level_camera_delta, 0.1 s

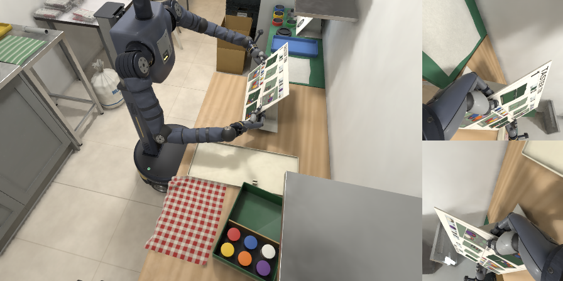R 245 861 824, 38 -31 87, 82 55 -17, 0, tips 15 40 124, 20 53 125, 4 52 125, -12 52 121, -27 50 109. L 313 863 1188, -4 -20 -98, -82 -55 14, 0, tips 14 -38 124, 17 -51 125, 5 -51 125, -13 -50 121, -28 -49 109. Base. Camera 1002, 0 81 59, 100 0 0

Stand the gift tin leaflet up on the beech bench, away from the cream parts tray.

R501512501499500491500t502520491i500489495m501493496r500500501l501499500 L502512501498500491500t503480492i503516493m500503499r501502499l501501500
